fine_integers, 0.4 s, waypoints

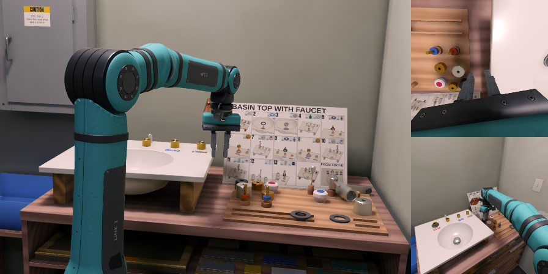R 572 -269 974, 0 2 -100, -6 100 2, 25. Base. Camera -841 -192 1328, 98 -2 -21, -2 -100 3
57217,-26853,97368,-952,31399,268,2518,0,0,0

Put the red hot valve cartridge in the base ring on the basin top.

52114,-34606,93651,1806,31383,159,2518,1,-1,1
